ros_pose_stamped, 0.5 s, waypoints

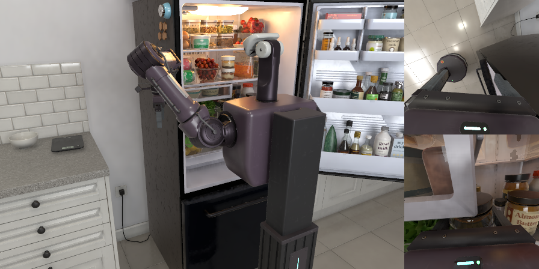R 759 -250 1134, 100 0 -1, 0 -100 0, 83. L 456 248 1175, 0 0 -100, 90 -43 0, 110. Camera -762 672 1572, 84 -43 -34, -46 -89 0
right_pose: {position: {x: 0.7588, y: -0.2501, z: 1.1345}, orientation: {x: 0.710, y: 0.001, z: 0.705, w: 0.000}}
right_gripper: {position: 0.0832}
left_pose: {position: {x: 0.4563, y: 0.2482, z: 1.1753}, orientation: {x: 0.846, y: 0.534, z: -0.003, w: 0.001}}
left_gripper: {position: 0.1100}

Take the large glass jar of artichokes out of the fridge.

right_pose: {position: {x: 0.7005, y: -0.2505, z: 1.1385}, orientation: {x: 0.708, y: 0.001, z: 0.706, w: 0.000}}
right_gripper: {position: 0.0733}
left_pose: {position: {x: 0.4549, y: 0.2485, z: 1.1641}, orientation: {x: 0.928, y: 0.372, z: -0.001, w: 0.001}}
